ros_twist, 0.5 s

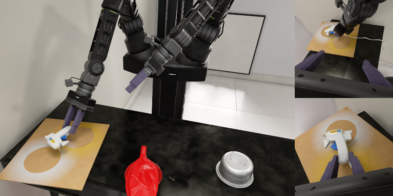R 651 -258 62, 58 -21 -79, -32 -95 3, 30. L 504 -47 214, 36 -61 -70, -93 -20 -30, 108. Camera 1265 221 673, -81 -22 -54, -27 96 2

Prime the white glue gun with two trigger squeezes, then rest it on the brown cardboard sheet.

right_twist: {linear: {x: 0.011, y: 0.005, z: -0.069}, angular: {x: 0.04, y: 0.00, z: -0.08}}
right_gripper: {position: 0.000}
left_twist: {linear: {x: 0.000, y: 0.000, z: 0.000}, angular: {x: 0.00, y: 0.00, z: 0.00}}
left_gripper: {position: 0.108}
